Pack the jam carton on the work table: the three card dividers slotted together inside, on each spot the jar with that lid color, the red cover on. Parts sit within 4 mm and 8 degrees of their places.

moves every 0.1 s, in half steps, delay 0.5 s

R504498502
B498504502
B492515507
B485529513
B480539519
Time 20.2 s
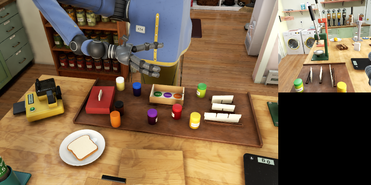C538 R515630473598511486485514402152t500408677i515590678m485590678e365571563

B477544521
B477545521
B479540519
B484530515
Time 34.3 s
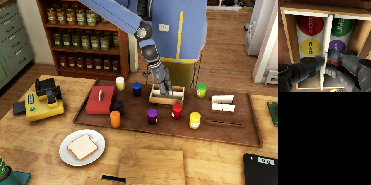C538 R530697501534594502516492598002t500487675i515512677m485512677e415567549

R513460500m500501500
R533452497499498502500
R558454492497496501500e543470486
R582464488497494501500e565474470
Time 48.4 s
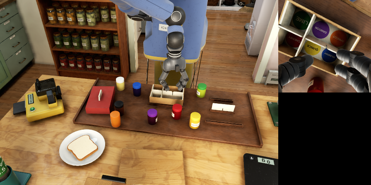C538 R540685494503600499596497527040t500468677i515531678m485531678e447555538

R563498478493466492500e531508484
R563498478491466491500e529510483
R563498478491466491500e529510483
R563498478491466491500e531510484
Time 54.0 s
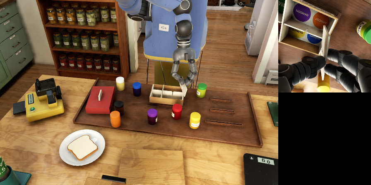C538 R547677496504596472600499508000t500491674i515510677m485510677e448547544

R501502503499502502500
Re501496503
hold
hold
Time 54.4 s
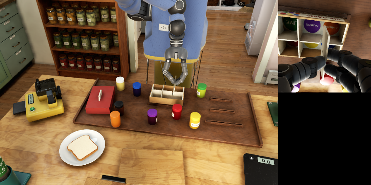C538 R538679500499595469599496485000t500491674i515510677m485510677e445548545

R500500500499498493500
R496502498497496485500
R495500502497496485500
R496500503497498487500
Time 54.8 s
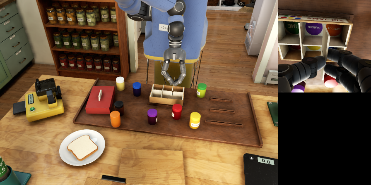C538 R538680501498595468598497483000t500491674i515510677m485510677e446547545

R504500502497498492500
R504498500
hold
hold
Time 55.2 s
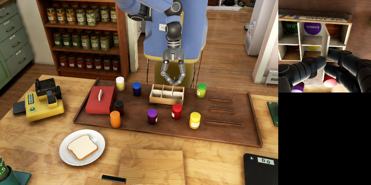C538 R537680500503594467598491484000t500491674i515510677m485510677e439550546

R502504501
R504512502
R504514502
R502514501
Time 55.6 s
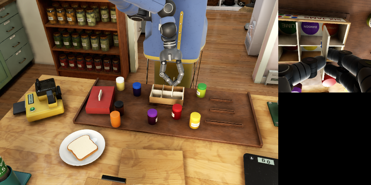C538 R537681500510594466598485486000t500491674i515510677m485510677e433553547

R501516503e500510491
R503518504e500510491
R504522502e500516487
R504526502
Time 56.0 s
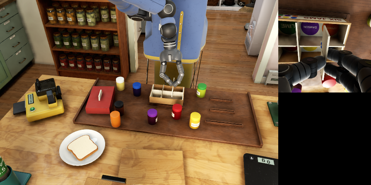C538 R537682500510594466598485486000t500491674i515510677m485510677e433554546

R504524502
R502522501
R502512501
hold
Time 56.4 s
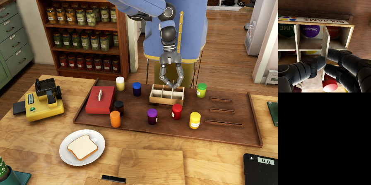C538 R537686500510594466598485486000t500491674i515510677m485510677e434556544

hold
hold
R502502501t500506498i500494498m500494498
R502498501t500499500i500499500m500499500
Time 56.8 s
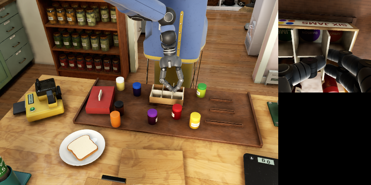C538 R537690500510593466598485486000t500491673i515511677m485510677e434558542

Rt500499500i500501500m500501500
Rt500497500i500503500m500503500
Rt500496500i500504500m500504500
Rt500490501i500509500m500509500
Rt500478502i500516500m500517500
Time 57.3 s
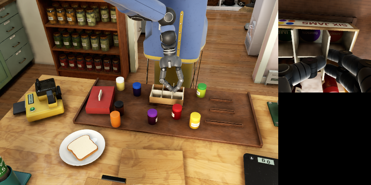C538 R537690500510594466598485486000t500491674i515511677m485511677e434558542

R504496502502502501500t500474503i500514501m500515501
R503490499511502505500t500474504i500510501
R501484498520500510500t500479503
R502478496526500511500t500486502
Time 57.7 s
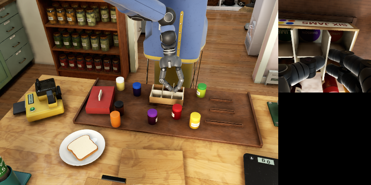C538 R537690500510594466598485486005t500488673i515516677m485515677e434558542

R501476498529502513500t500502500e534482495
R491480500529502513500t500510500i500501500
R481484502527502514500t500512500
R479492502520502510500
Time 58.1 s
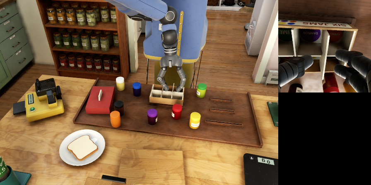C538 R537689500506596473598490484046t500460677i515529678m485530678e437557542

R481498502512502506500
R490498502507500504500
hold
hold
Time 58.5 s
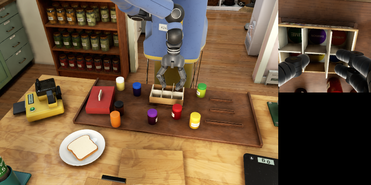C538 R535685500497600492598501482045t500463677i515530678m485530678e442554541

hold
R502506501
R501514503
R499518502
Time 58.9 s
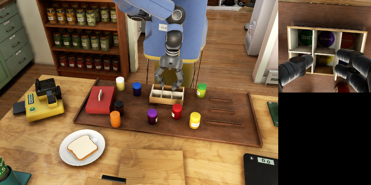C538 R531685501493600501598507482040t500468677i515530678m485530678e444554540

R499518502
R499518502m500501500
R502518501e504510493
R502516501
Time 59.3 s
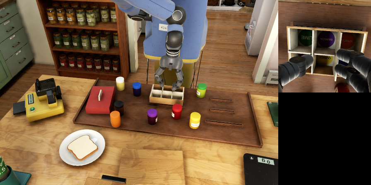C538 R531686501493600501598507482040t500468677i515530678m485530678e445554540

R502512501
R501510503
Ri500502501m500502501
hold
